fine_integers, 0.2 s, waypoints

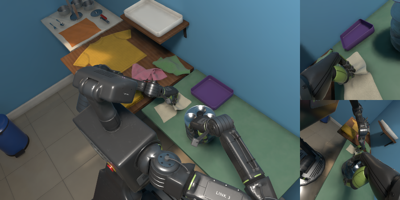R 280 -155 223, -1 -1 -100, 16 99 -1, 41, tips 15 19 124, 24 75 125, 6 74 126, -10 40 66, -21 39 60. L 433 166 38, 0 -1 -100, -100 6 0, 0, tips 13 -37 125, 24 -47 124, 7 -50 125, -10 -42 56, -22 -42 51. Base. Camera -121 -529 1182, 33 55 -77, 72 -67 -18
27997,-15483,22293,-2488,-31257,177,4060,1517,1881,12420,2393,7467,12528,639,7414,12566,-981,4018,6594,-2100,3938,5985,43285,16569,3750,21505,-22817,18,0,1294,-3690,12498,2449,-4652,12449,682,-4988,12521,-995,-4237,5591,-2202,-4198,5083,0,0,0

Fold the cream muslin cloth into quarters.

27957,-15497,22306,-2494,-31266,177,4052,1515,1889,12421,2322,7449,12473,641,7408,12569,-984,4017,6566,-2119,3942,5959,43462,16574,7457,21505,-22818,1,0,1979,-7751,10344,1668,-2976,11548,384,-3248,11437,-1063,-4221,5606,-2143,-4128,5124,-4,8,2
